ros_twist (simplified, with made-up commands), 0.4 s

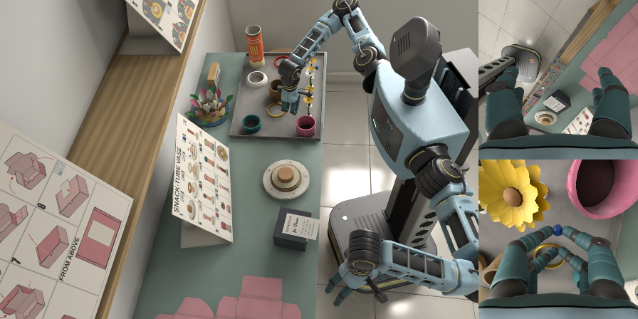R 318 -387 61, 1 -1 -100, 53 85 0, 12, tips 19 -15 131, 19 13 131, -19 7 130, -19 -6 130. L 368 429 297, 0 0 -100, 96 28 0, 112, tips 19 66 131, 19 -66 131, -19 -66 131, -19 66 131. Base. Camera 579 726 1362, 0 -58 -81, -97 19 -14

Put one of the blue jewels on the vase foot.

right_twist: {linear: {x: 0.102, y: 0.122, z: 0.030}, angular: {x: 0.00, y: 0.00, z: 1.30}}
right_gripper: {position: 0.000}
right_thumb: {thumb_x: 0.000, thumb_y: 0.000, thumb_z: 0.000}
right_index: {index_x: 0.000, index_y: 0.000, index_z: 0.000}
right_middle: {middle_x: 0.000, middle_y: 0.000, middle_z: 0.000}
right_ring: {ring_x: 0.000, ring_y: 0.000, ring_z: 0.000}
left_twist: {linear: {x: 0.000, y: 0.000, z: 0.000}, angular: {x: 0.00, y: 0.00, z: 0.00}}
left_gripper: {position: 0.112}
left_thumb: {thumb_x: 0.000, thumb_y: 0.000, thumb_z: 0.000}
left_index: {index_x: 0.000, index_y: 0.000, index_z: 0.000}
left_middle: {middle_x: 0.000, middle_y: 0.000, middle_z: 0.000}
left_ring: {ring_x: 0.000, ring_y: 0.000, ring_z: 0.000}
cmd_vel: {linear: {x: 0.000, y: 0.000}, angular: {z: 0.000}}
